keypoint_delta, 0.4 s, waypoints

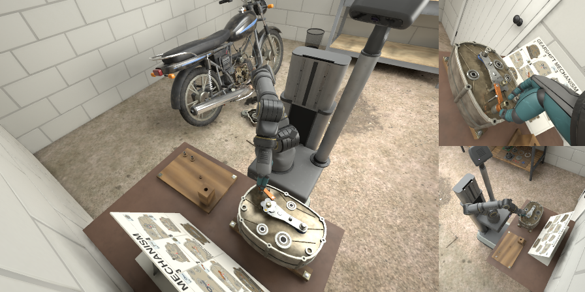R 102 545 349, -1 100 -5, -27 -5 -96, 14, tips 13 21 104, 13 58 105, 5 36 62. Base. Camera 695, -4 73 68, 100 6 0

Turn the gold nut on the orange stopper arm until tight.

R492504497485499493539499514t500505500i500496500m500500500 B500500500
